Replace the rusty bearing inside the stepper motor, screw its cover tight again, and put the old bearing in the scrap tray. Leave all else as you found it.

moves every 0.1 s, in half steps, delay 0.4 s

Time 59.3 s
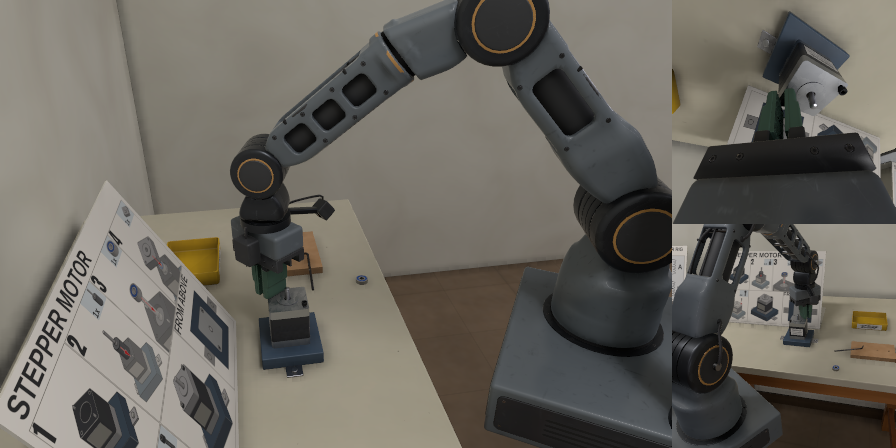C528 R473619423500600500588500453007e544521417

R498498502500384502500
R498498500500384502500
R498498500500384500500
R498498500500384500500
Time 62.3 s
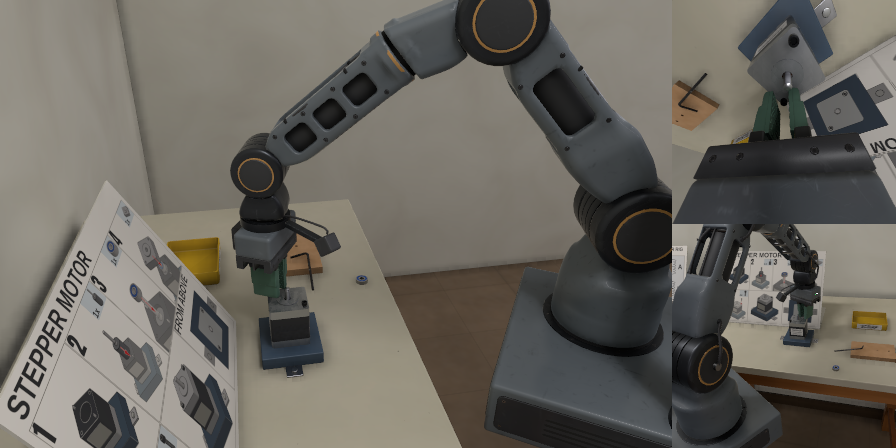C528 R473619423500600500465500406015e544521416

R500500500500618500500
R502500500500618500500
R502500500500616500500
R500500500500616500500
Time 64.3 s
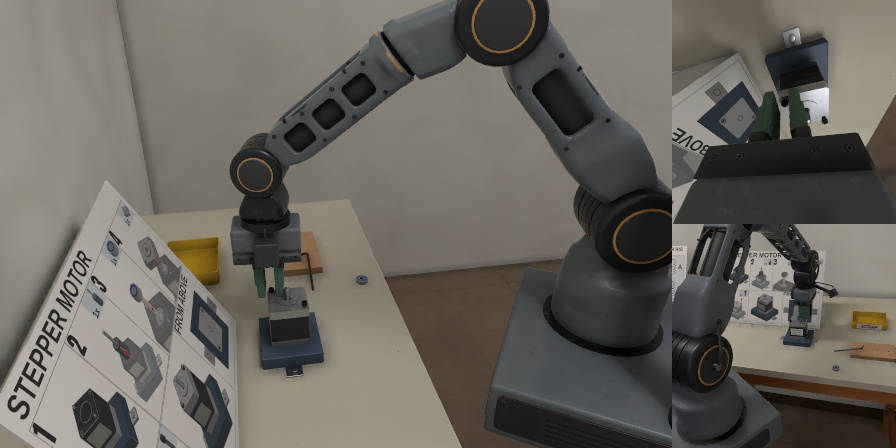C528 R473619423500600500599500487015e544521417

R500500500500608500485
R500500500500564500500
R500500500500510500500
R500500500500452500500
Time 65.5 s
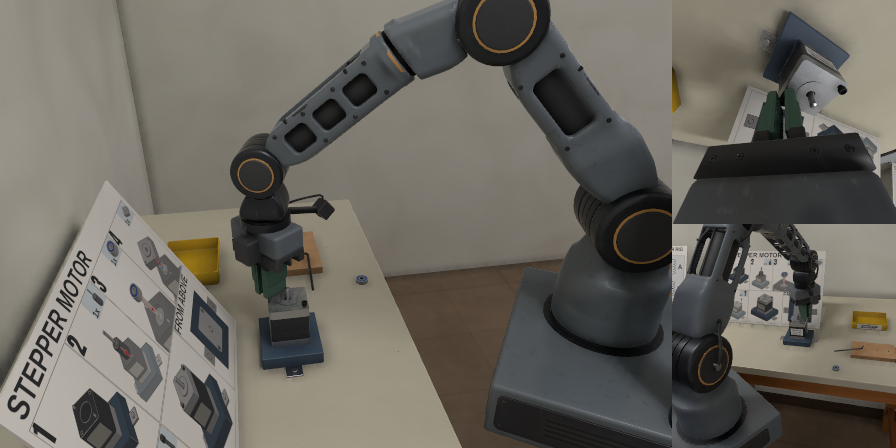C528 R473619423500600500588500453007e544521416

R498500502500382502500
R498500502500384502500
R498500502500384502500
R498500500500384500500
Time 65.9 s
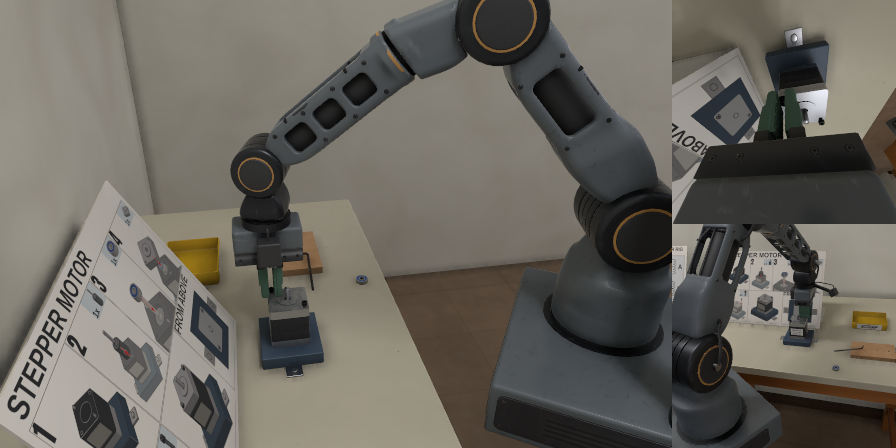C528 R473619423500600499587500549007e544521417

R498500500500384500500
R498500500500384502500
R498500500500384502500
R498500500500384500500
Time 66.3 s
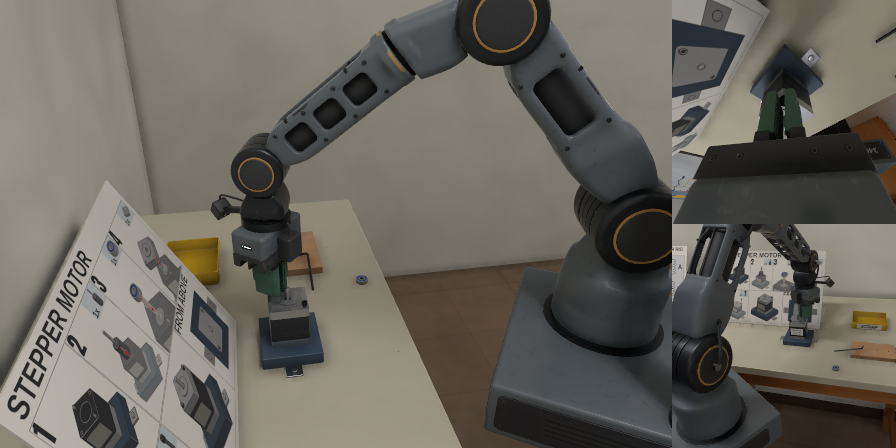C528 R474619423500600499527500596007e544521417

R498500500500384500500
R498500500500384502500
R498500500500384502500
R498500500500384500500
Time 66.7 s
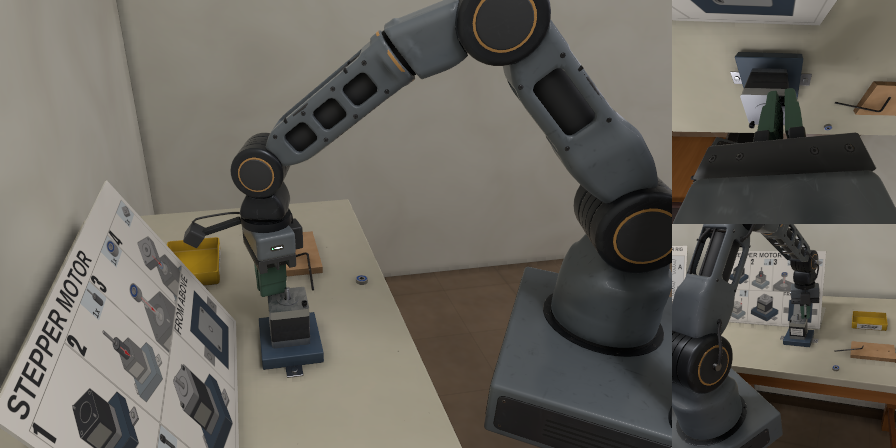C528 R474619423500600500442500582007e544521417

R498500500500384500500
R498500500498382500500
R500500500498384500500
R500500500500384502500
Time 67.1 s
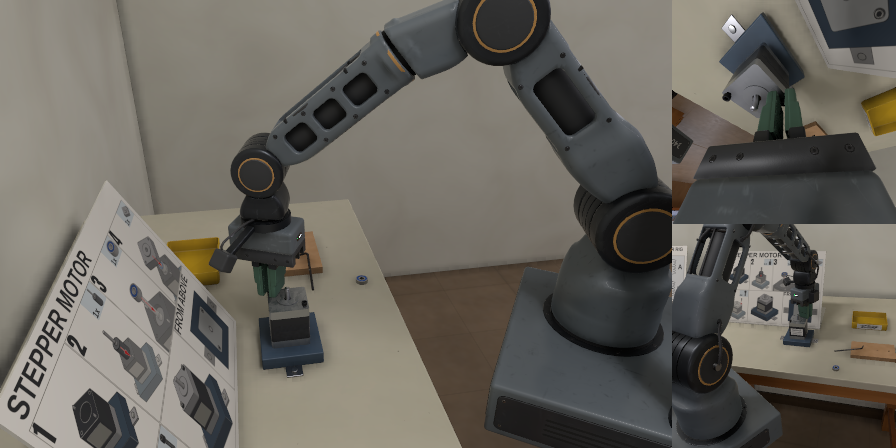C528 R473619423500600501400500495007e544521416

R500500500500392502510
R500500500500432500507
R500500500500474500500
hold
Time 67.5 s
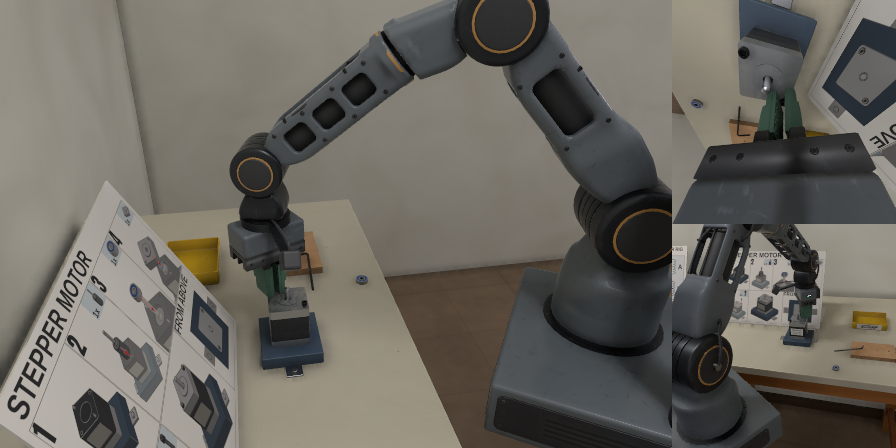C528 R473619423500600500433500426007e544521416

hold
hold
hold
hold
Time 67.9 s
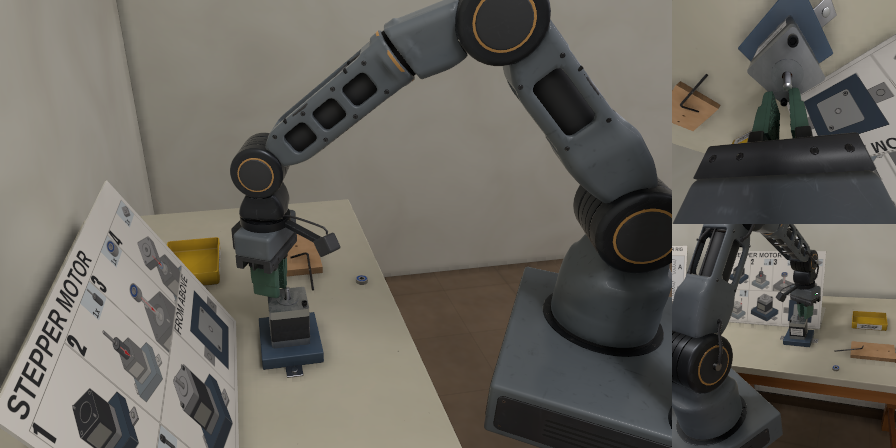C528 R473619423500600500470500405017e544521416

R500500500500550500500
R500500500500600500500
R500500500500614500500
R500500500500616500500
R500500500500618498500
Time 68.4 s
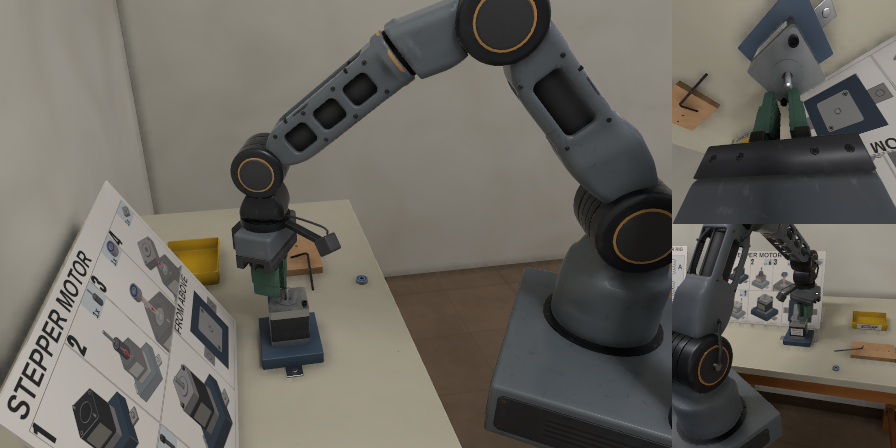C528 R473619423500600500464500407014e544520416

R500500500500618498500
R500500500500616500500
R500498500500616500500
R500498500500618500500
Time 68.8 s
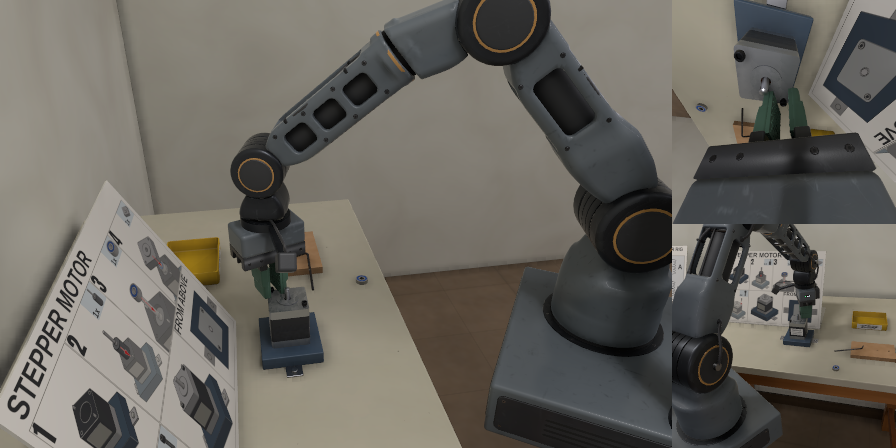C528 R473619423500600500402500479014e544521416

R500500500500616500500
R500500500500616500500
R500500500500616500500
R500500500500618500500
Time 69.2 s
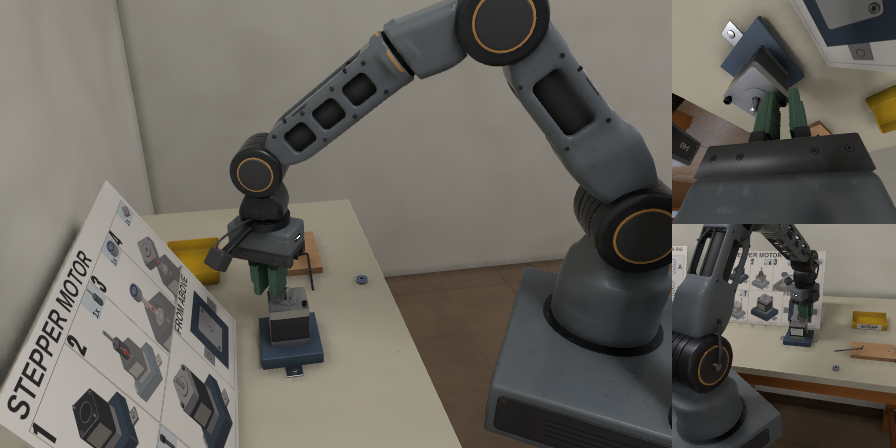C528 R473618423500600500416500554014e544521417

R500500500500618498500
R500500500500616498500
R500500500500616500500
R500500500500616500500
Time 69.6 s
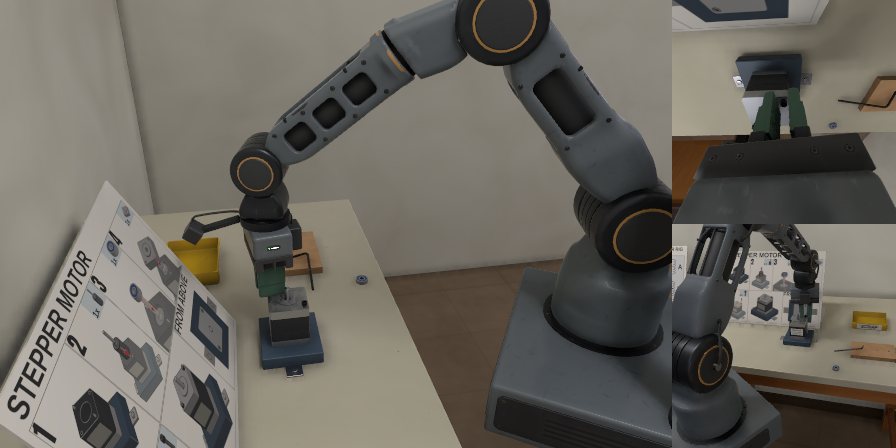C528 R473618423500600500490500599014e544521416

R500500500500616500500
R500500502500618500500
R502500500500618500500
R502500500500616500500
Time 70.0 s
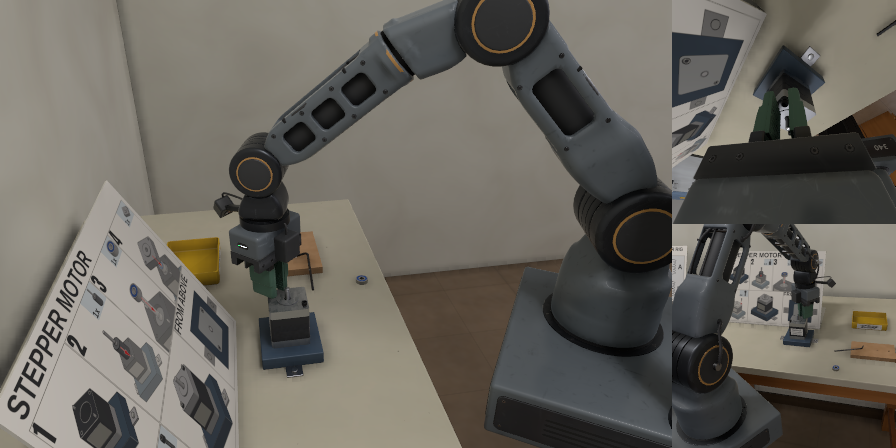C528 R473618423500600500579500561014e544521417

R500500500500616500500
R498500500500616500500
R500500500500616500500
R500500500500618498500
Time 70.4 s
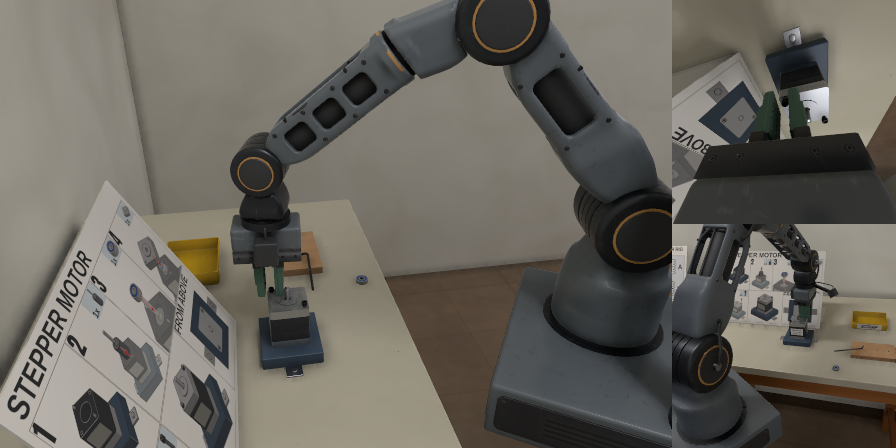C528 R473618423500600500599500487014e544520417

R500498500500608500486
R500500500500564500500
R500500500500512500500
R500500500500452500500
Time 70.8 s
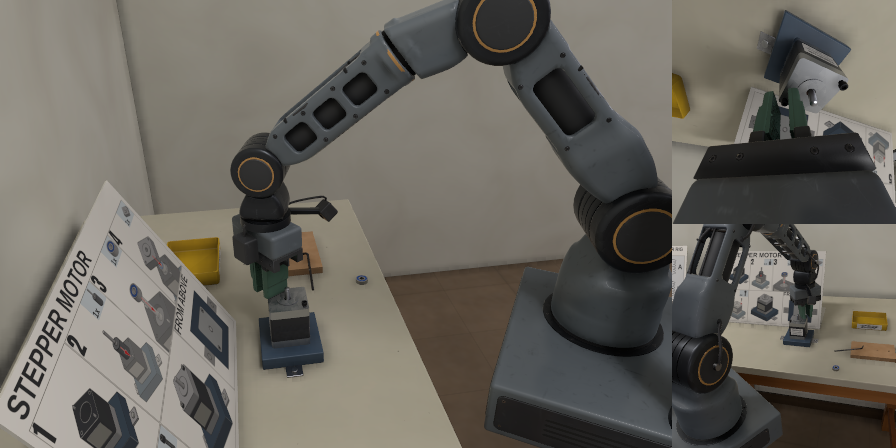C528 R473619423500600500552500414014e544521417

R500500500500406500500
R500500500500388500500
R500500502500384500500
R500500502500382500500
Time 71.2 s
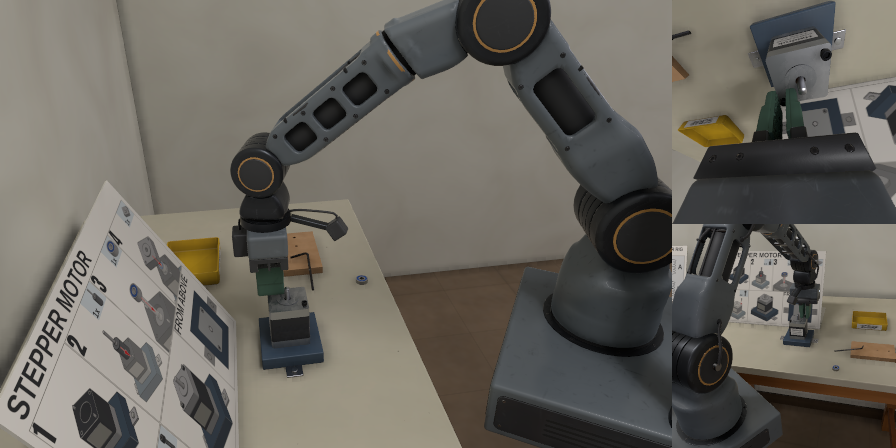C528 R473618423500600500522500402007e544520417

R500500502500384500500
R500500502500384500500
R498500502500384500500
R498500502500384500500
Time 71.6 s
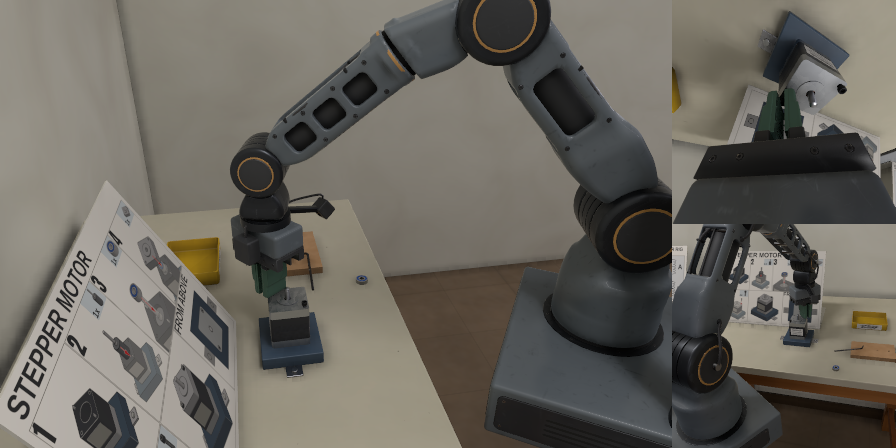C528 R473618423500600500593500463006e544521416

R498500502498384500500
R498500502498384500500
R498500500500384502500
R498500500500384502500
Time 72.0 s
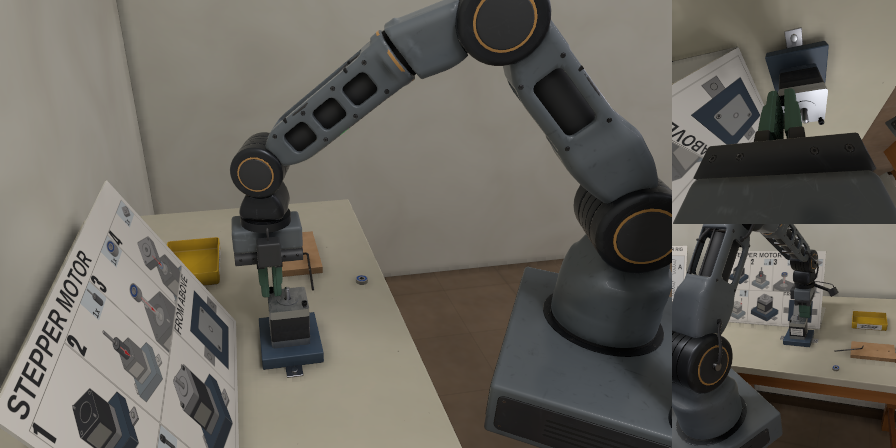C528 R473618423500600500592500539006e544521416

R498500500500384502500
R498500500500384502500
R498500500500384500500
R498500500500384500500
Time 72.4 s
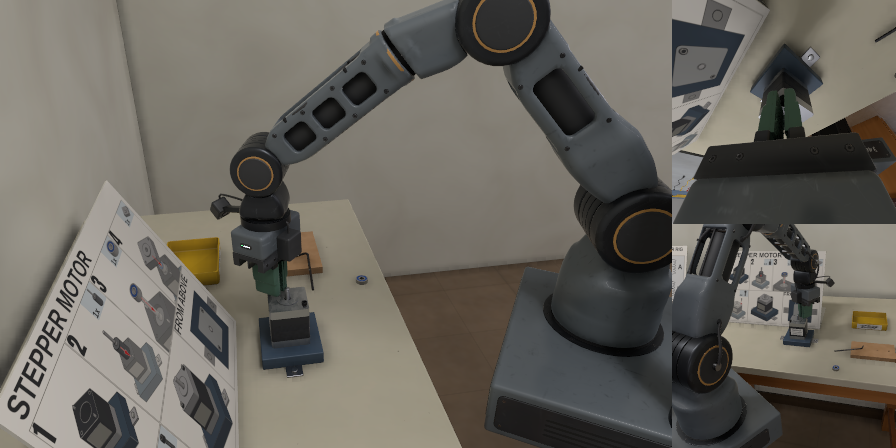C528 R474618423500600500527500596006e544521417

R498500500500384500500
R498500500500382500500
R498500500498382502500
R498500500498384502500
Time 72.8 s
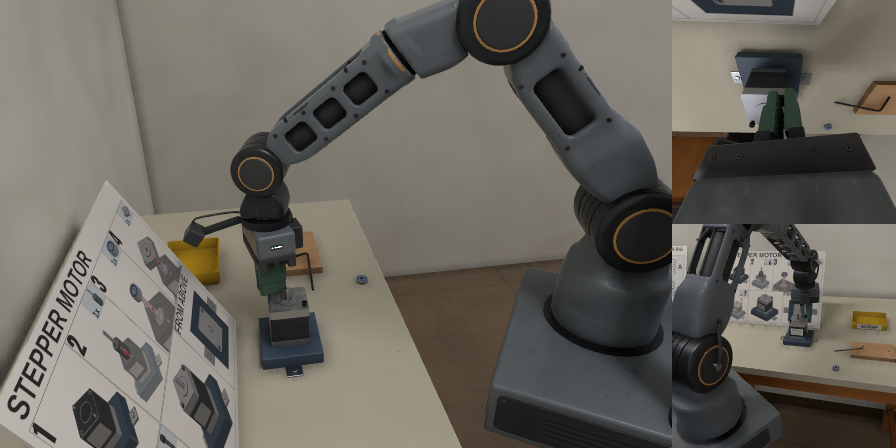C528 R473618423501600500434500575006e544521416

R498500500500384500500
R498500500500384500500
R500500500500384500500
R500500500500384502500
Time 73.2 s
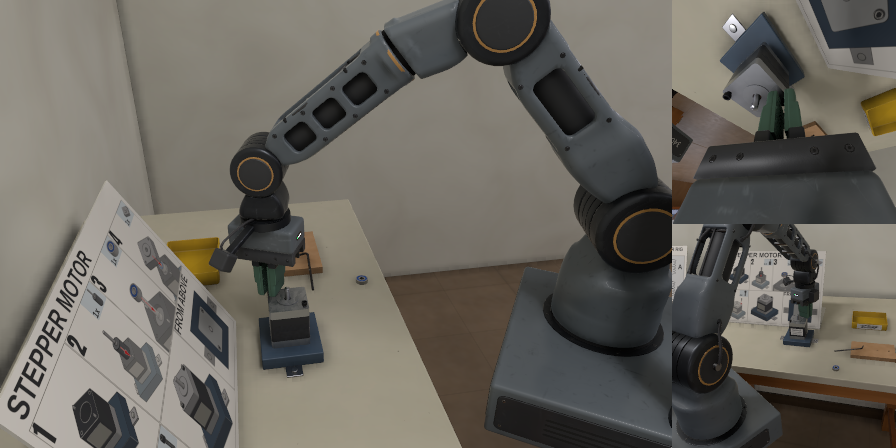C528 R473618423500600500400500506006e544520417

R500500500500392500510
R500500500500432500508
R500500500500474500500
hold
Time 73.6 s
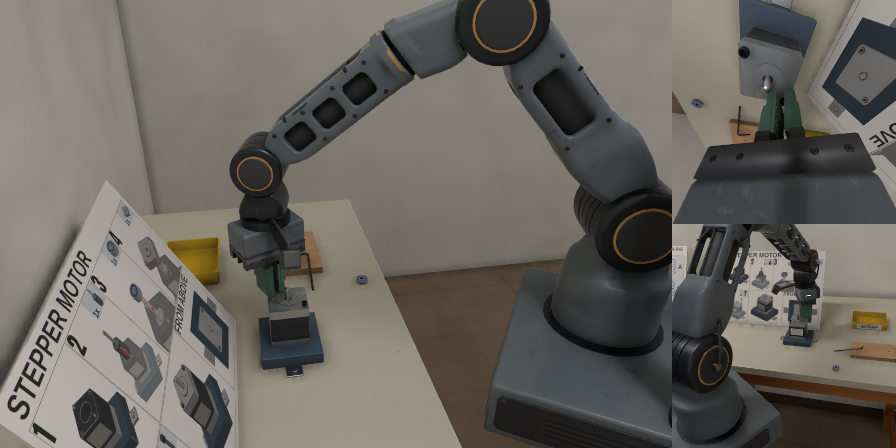C528 R473618423500600500433500426006e544520416

hold
hold
hold
hold
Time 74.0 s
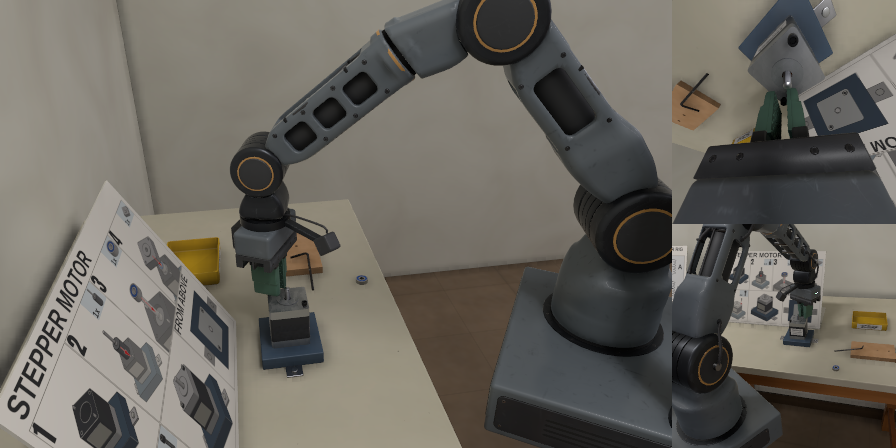C528 R473618423500600501470501405016e544520416

hold
R500500500500550500500
R500500500500600500500
R500500500500616500500
R500500500500616500500
R500500500500616500500
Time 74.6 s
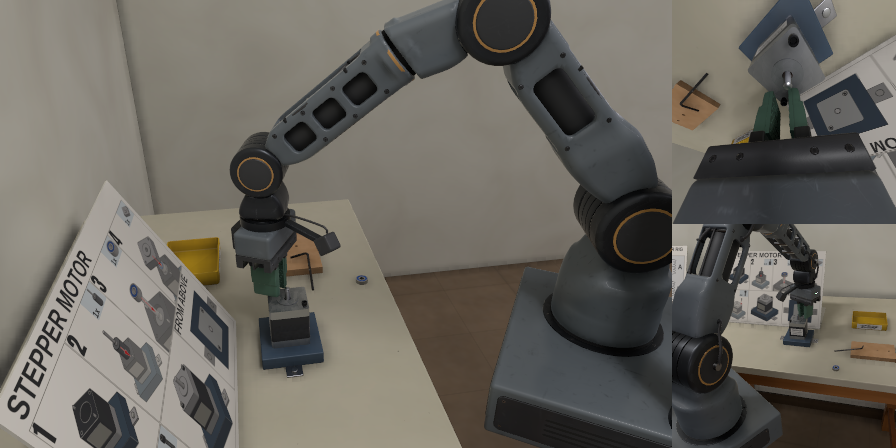C528 R473618423500600501465501407014e544521416

R500500500500616500500
R500500500500618500500
R500500500500618500500
R500500500500616500500
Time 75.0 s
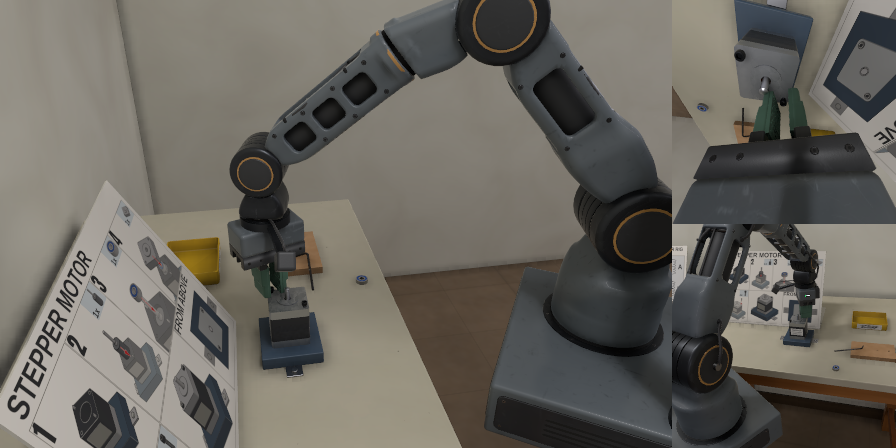C528 R473618423500600500402500478014e544521416

R500500500500616500500
R500500500500618500500
R500500500500618498500
R500500500500616498500
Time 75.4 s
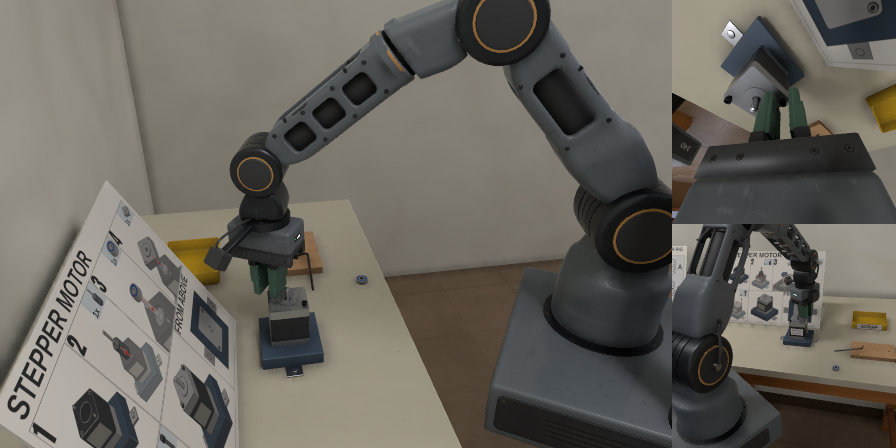C528 R473618423500600500416500554014e544521416

R500500500500616500500
R500500500500616500500
R500500500500616500500
R500500502500618500500
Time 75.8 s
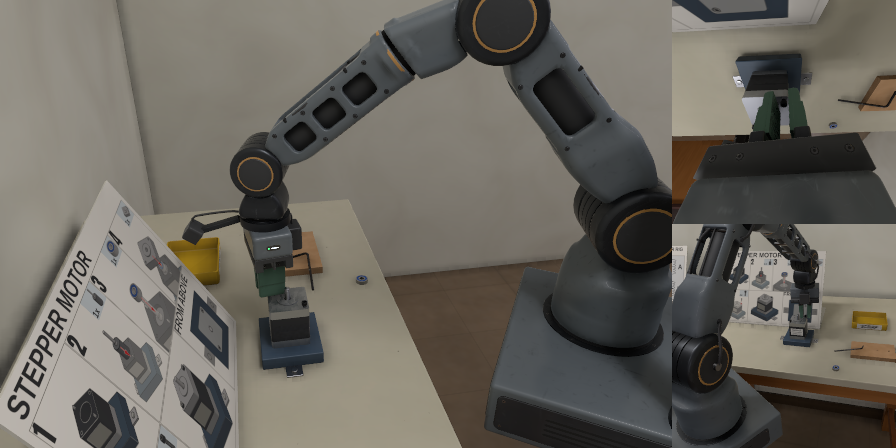C528 R473618423501600500490500600014e544521417

R500498500500618500500
R500498500500616500500
R500500500500616500500
R502500500500616500500
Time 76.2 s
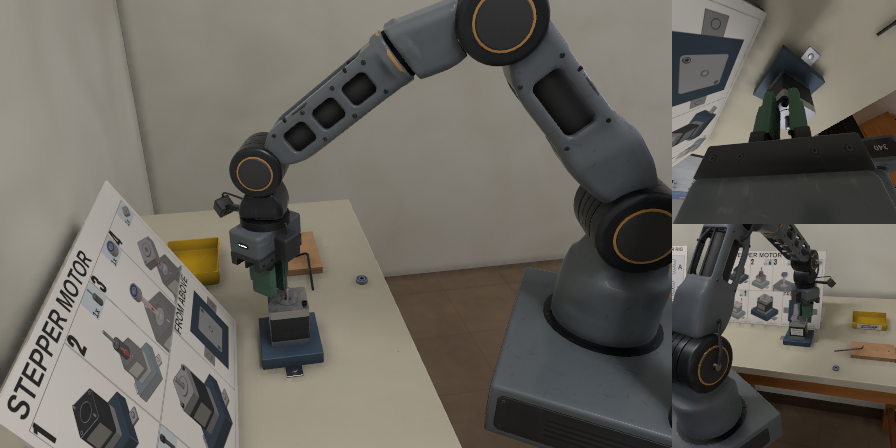C528 R473618423500600500572500570014e544521417

R500500500500618500500
R500500500500618500500
R500500500500616498500
R500500500500616500500
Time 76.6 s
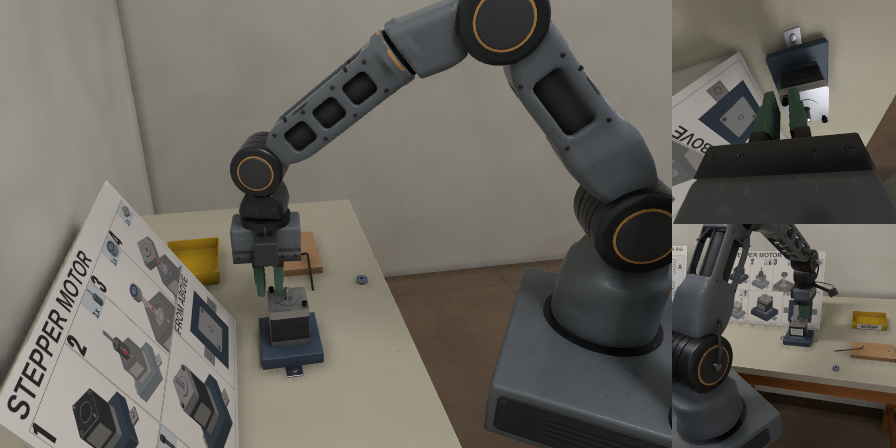C528 R473618423500600500599500487014e544520417

R500500500500608500486
R500500500500566500500
R500500500500512500500
R500500500500450500500
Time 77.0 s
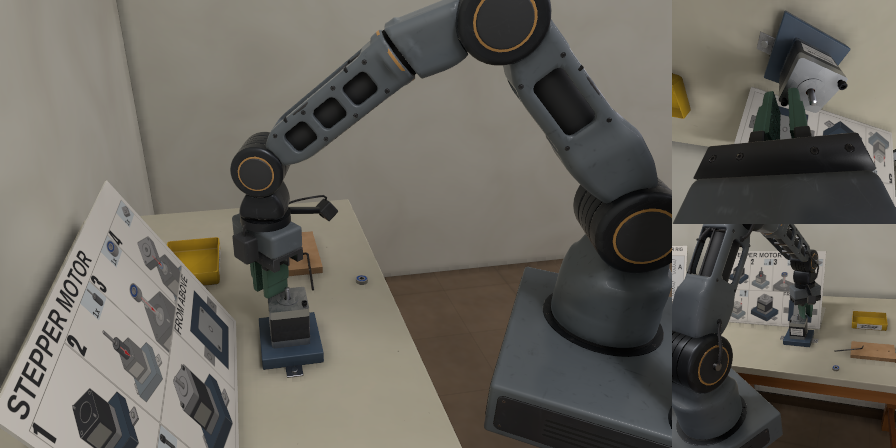C528 R473618423500600500552500414014e544520416

R500500500500404500500
R500500502500388500500
R500500502500384500500
R500500502500384500500
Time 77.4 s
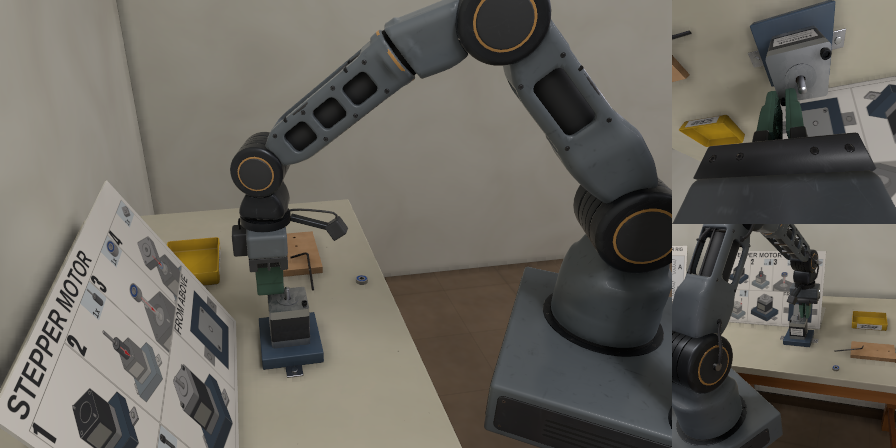C528 R473618423500600500522500402007e544520416

R500500502500384500500
R500500502500384500500
R498500502500384500500
R498500502500384500500
